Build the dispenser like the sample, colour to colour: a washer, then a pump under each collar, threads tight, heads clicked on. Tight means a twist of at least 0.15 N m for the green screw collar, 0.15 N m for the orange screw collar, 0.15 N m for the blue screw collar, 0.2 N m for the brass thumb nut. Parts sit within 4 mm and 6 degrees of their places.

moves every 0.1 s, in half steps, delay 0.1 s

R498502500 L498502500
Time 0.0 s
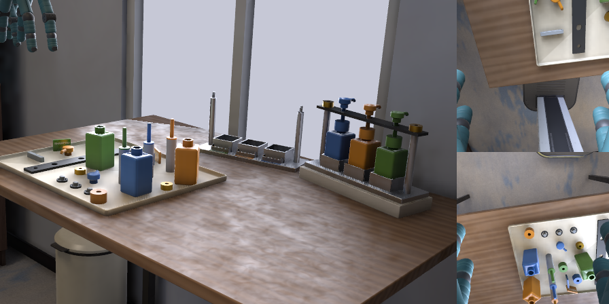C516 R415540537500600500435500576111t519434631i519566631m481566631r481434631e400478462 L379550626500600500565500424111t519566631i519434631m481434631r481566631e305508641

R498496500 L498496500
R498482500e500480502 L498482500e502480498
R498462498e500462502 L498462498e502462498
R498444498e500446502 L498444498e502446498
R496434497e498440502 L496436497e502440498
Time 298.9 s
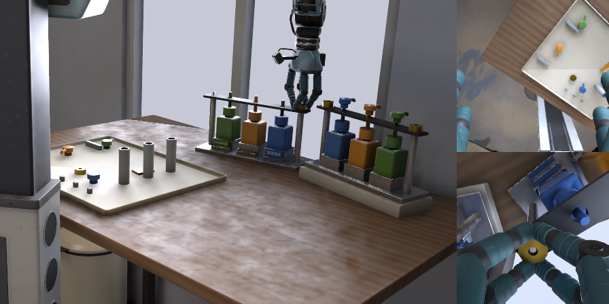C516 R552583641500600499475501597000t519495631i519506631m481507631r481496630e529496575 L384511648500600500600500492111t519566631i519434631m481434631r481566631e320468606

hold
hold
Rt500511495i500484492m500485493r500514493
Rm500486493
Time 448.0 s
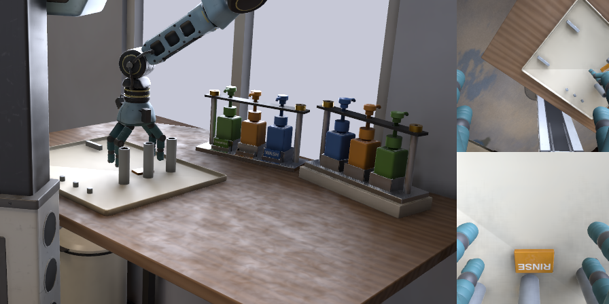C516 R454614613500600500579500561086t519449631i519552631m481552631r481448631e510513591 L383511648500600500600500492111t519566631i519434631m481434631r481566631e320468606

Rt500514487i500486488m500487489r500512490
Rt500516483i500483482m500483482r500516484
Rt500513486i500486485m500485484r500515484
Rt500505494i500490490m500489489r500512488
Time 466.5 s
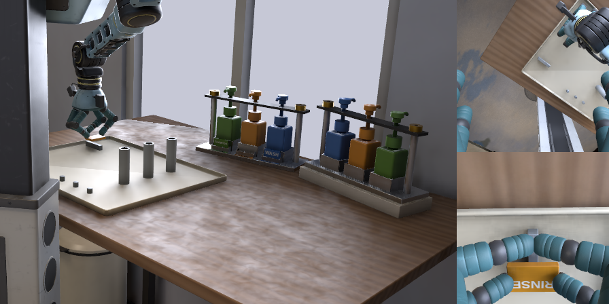C516 R418617655501600500567499574000t519494608i519507609m481524609r481476609e457526600 L383516648500600500600500492111t519566631i519434631m481434631r481566631e320473606

Re545518521 L501552496e504550503
Re539520520 L501554496e502554502
Re536522518 L503556496e504556503
Re530524515 L503556496e504554503
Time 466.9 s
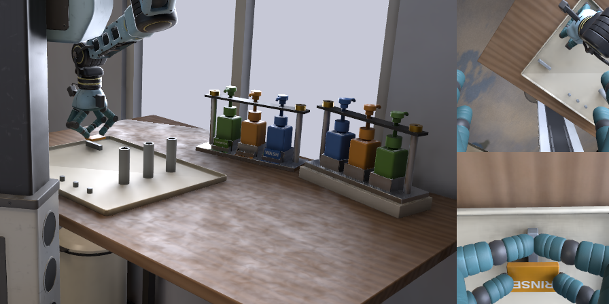C516 R418617655501600501567499574000t519494608i519507609m481524609r481476609e465529603 L383524648500600500600500492111t519566631i519434631m481434631r481566631e320481606

Re526524512 L503554496e504552503
Re521522509 L500550498e504548503
R503502496e517520509 L500544498e504542503
Re513516506 L500536498e504536503
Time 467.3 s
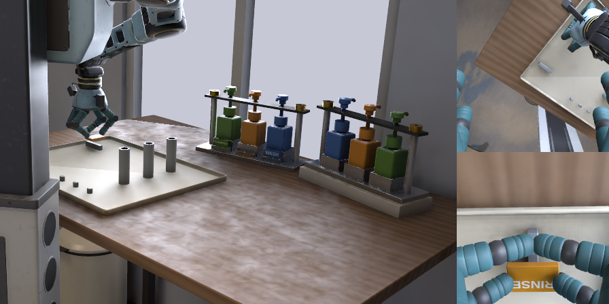C516 R418617655500600500567499574000t519494608i519507609m481524609r481476609e469533605 L383532648500600500600500492111t519566631i519434631m481434631r481566631e320489606

L503528496e504528503
L503520496
Rt500500499
hold
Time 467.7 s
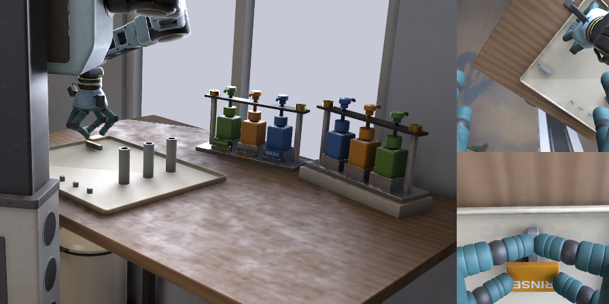C516 R418617655500600500567500574000t519494608i519507609m481524609r481476609e470534606 L383535648500600500600500492111t519566631i519434631m481434631r481566631e320492606

R500502498
Rt500501500
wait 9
Rt500502499i500498499
hold
hold
Rt500501499
hold
Ri500499499
hold
hold
hold
hold
hold
Rt500501500
hold
hold
Ri500498499
hold
hold
hold
hold
hold
R502502498
R502508498500496500500
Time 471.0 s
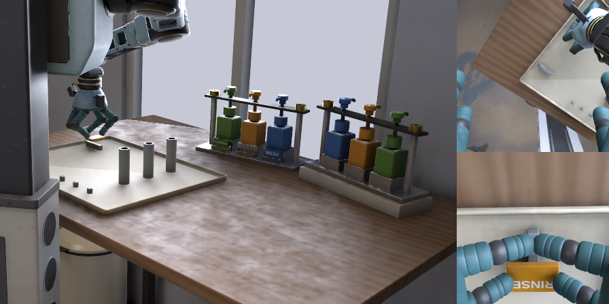C516 R418617655500600500567500574000t519494609i519507609m481524609r481476609e470534606 L383536648500600500600500492111t519566631i519434631m481434631r481566631e320493606

R504516499500494500500
R502518498
R502516498
R502512498
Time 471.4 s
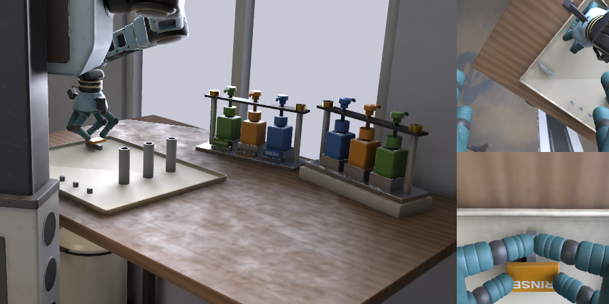C516 R418619655501600500565500576000t519494609i519507609m481524609r481476609e469535605 L383536648500600500600500492111t519566631i519434631m481434631r481566631e320493606

R502510498
R502508498
hold
hold
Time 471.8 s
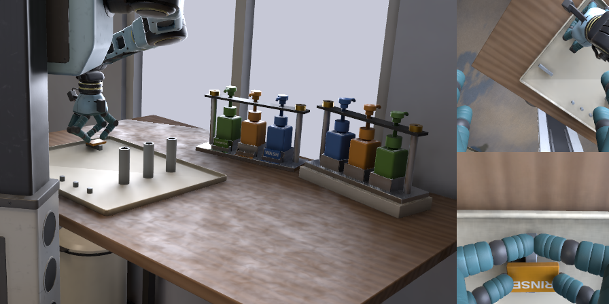C516 R418620655501600500565500576000t519494609i519507609m481524609r481476609e468536605 L383536648500600500600500492111t519566631i519434631m481434631r481566631e320493606

hold
hold
hold
hold
hold
hold
Rt500501499
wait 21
Ri500499499
R500504498t500496501i500503501m500499501r500501501
R500502498t500486503i500512502m500502502r500499502
Rt500480503i500519503m500503503r500497503
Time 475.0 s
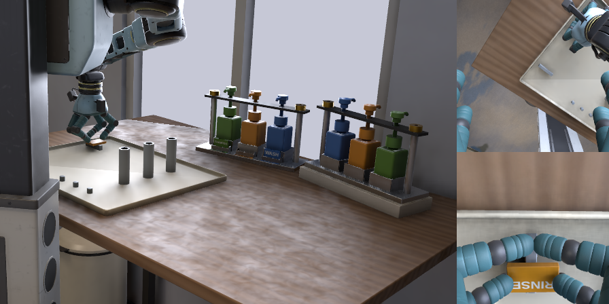C516 R418620655501600500565500576005t519489610i519511610m481524609r481476609e468536605 L383536648500600500600500492111t519566631i519434631m481434631r481566631e320493606

Rt500483502m500504503r500496503
Rm500504503r500496503
Rm500504502r500496503
Rm500503502r500497502
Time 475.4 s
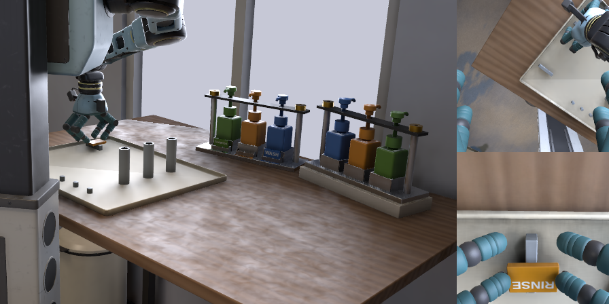C516 R418620655501600500565500576037t519473612i519526612m481527612r481472612e468536605 L383536648500600500600500492111t519566631i519434631m481434631r481566631e320493606

R503500496
R503486496502508502500
R505468495503522505500m500501500
R509456491506560511500m500500499r500500499
R517456484509598518500m500499499r500501499
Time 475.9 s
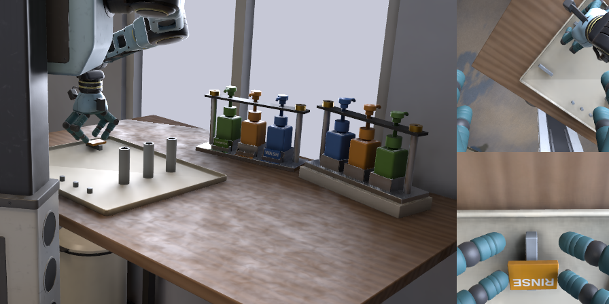C516 R418616655499600502573500568038t519473612i519527612m481528613r481472613e472534606 L383536648500600500600500492111t519566631i519434631m481434631r481566631e320493606

R521458481508628526500
R522462477505644531500
R522466479502648537500
R522470479499650542500
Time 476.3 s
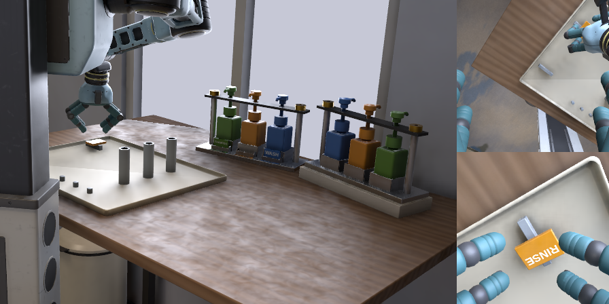C516 R421610652489599510599509513038t519473612i519527612m481528612r481473612e487531604 L383536648500600500600500492111t519566631i519434631m481434631r481566631e320493606

R522476479495648548500
R522482477491646555500
R522486479486642563500
R522492479483640568500
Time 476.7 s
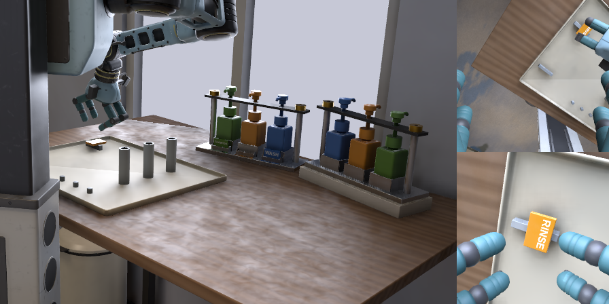C516 R424606650476595522572532439038t519472612i519527612m481528612r481473612e501533598 L383536648500600500600500492111t519566631i519434631m481434631r481566631e320493606

R522496479480634576500
R520502479475630581500
R520504479470624588500
R519506481467618592500e552560411
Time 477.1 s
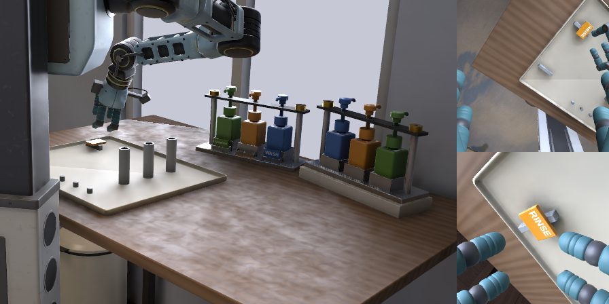C516 R427605647460584536497538408038t519472612i519527612m481528612r481473612e513542586 L383536648500600500600500492111t519566631i519434631m481434631r481566631e320493606

R519506483468600586500
R516508486472580573500
R510506489480550550500
hold
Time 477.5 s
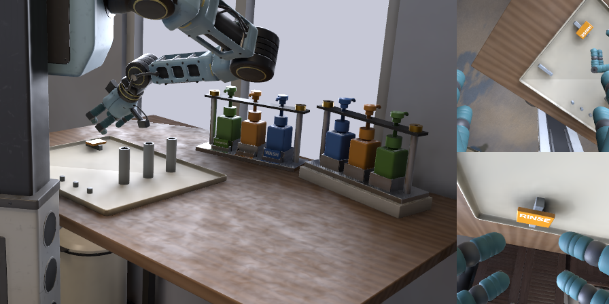C516 R429605645448570548438507422038t519472612i519527612m481528612r481473612e519549574 L384536648500600500600500492111t519566631i519434631m481434631r481566631e320493606

hold
hold
hold
hold
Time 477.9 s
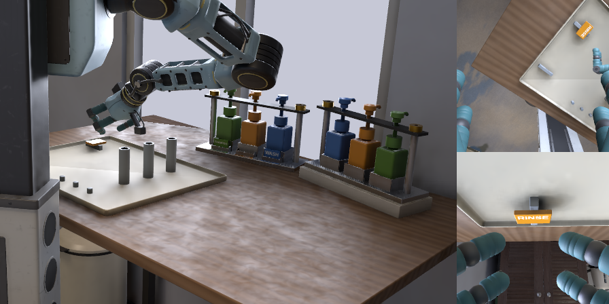C516 R430606645446568550432500426038t519472612i519527612m481528612r481473612e519550573 L383536648500600500600500492111t519566631i519434631m481434631r481566631e320493606

Rt500499501i500502501m500501501r500499501
Rt500491510i500510510m500509510r500491510
Rt500478517i500523518m500523518r500477518
Rt500470516i500531517m500530517r500470517
Rt500472509i500526511m500525511r500475511
